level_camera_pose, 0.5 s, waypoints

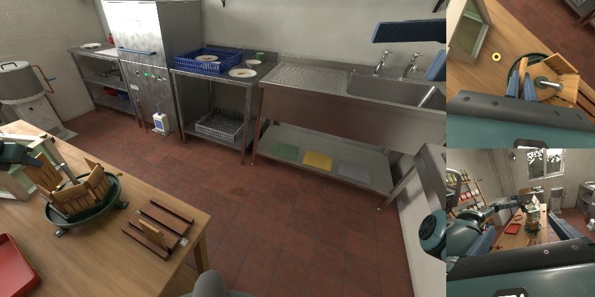R 182 38 206, -97 7 22, 21 -5 98, 110. L -597 417 440, 0 86 50, 100 0 0, 9. Base. Head -3 39. Camera 649, 0 63 78, 100 0 0
R546509301403507522521495598110 L351604360500586550600500500009 B500500500 E500500

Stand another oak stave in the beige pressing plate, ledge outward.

L351606359499587550600500502000
